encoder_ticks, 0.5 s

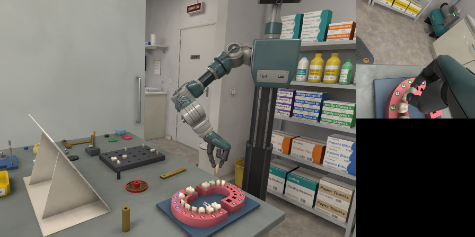R joints 31 40 -41 89 86 -86 -86, 447 -143 115, 2 1 -100, -40 92 0, 2, tips 15 34 124, 16 57 126, 7 45 63, -10 43 56, -22 41 51. Torso joints 905. Base. Camera 1257 -6 459, -92 -34 -21, -36 93 4
2395,2505,1583,3058,3022,1070,1072,2,15,34,124,16,57,126,7,45,63,-10,43,56,-22,41,51,905,0,0,2048

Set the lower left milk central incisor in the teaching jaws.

2571,2364,1410,2894,3007,864,737,0,17,42,122,17,50,123,7,45,63,-10,43,56,-21,41,52,907,0,0,2048
